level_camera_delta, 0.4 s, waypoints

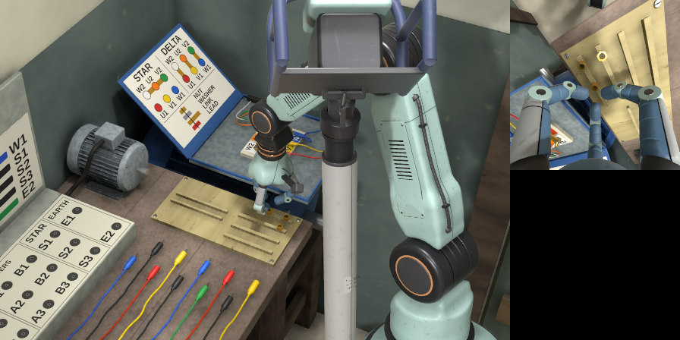R 50 1297 1312, -1 100 1, -99 -1 -11, 20, tips 0 -18 133, 16 9 133, -15 9 133. Base. Camera 1344, 1 67 74, 100 -2 0

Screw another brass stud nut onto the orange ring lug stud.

R501524499500501500501t500500500i500500500m500501500
